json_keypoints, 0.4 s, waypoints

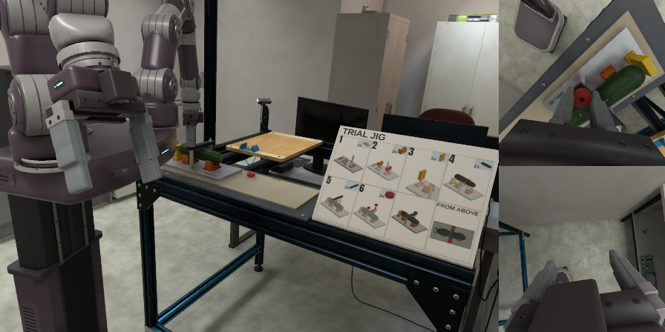R 337 -375 326, 39 -26 -88, -24 -95 17, 94. L 21 506 127, 1 0 -100, -32 95 0, 29. Base. Camera 594 -723 477, -26 92 -31, 96 28 4
{"right": {"points": [290.0, -343.5, 432.2, 350.4, -320.2, 316.2, 323.0, -429.1, 336.1]}, "left": {"points": [19.2, 505.8, 246.9, 12.7, 529.6, 126.9, 28.4, 482.7, 126.9]}, "base": [0.0, 0.0, 0.000]}

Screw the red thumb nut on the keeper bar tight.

{"right": {"points": [289.4, -343.7, 432.4, 349.7, -320.3, 316.4, 322.4, -429.2, 336.2]}, "left": {"points": [19.0, 506.2, 247.9, 30.6, 523.0, 128.0, 9.2, 489.8, 127.8]}}
